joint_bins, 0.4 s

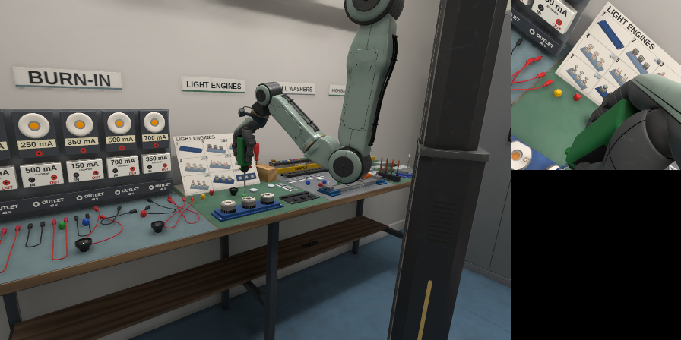R joints 10 -2 133 -12 -96 14, 494 -98 1017, -2 -1 -100, 87 -49 -1, 36, tips 22 29 148, 31 84 150, 8 84 149, -14 52 68. Torso joints 750. Base. Camera -24 826 1233, 44 -86 -24, -89 -46 2

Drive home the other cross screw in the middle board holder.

129 124 119 129 140 130 47 128 128 128 128 128 128 128 128 128 128 128 128 128 128 128 128
